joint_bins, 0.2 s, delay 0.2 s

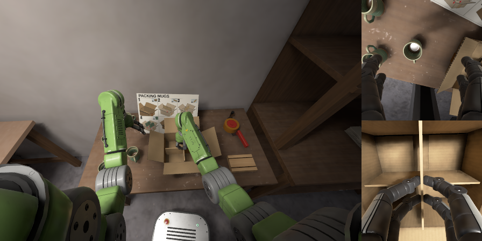R joints -27 14 28 54 140 118 69, 515 26 120, 0 0 -100, -15 99 0, 0, tips 18 -7 146, 18 8 146, -18 8 146, -18 -7 146. L joints 17 -6 57 65 112 158 -151, 493 320 248, 0 0 -100, 41 -91 0, 126, tips 18 74 147, 18 -74 147, -18 -74 147, -18 74 147. Torso joints 834. Base. Head 5 52. Camera 109 8 894, 61 5 -79, 9 -100 0

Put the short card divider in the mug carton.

128 132 120 124 134 116 134 0 128 128 128 128 128 128 128 128 128 128 128 128 128 128 128 128 128 128 128 255 128 128 128 128 128 128 128 128 128 128 128 128 128 128 128 128 128 128
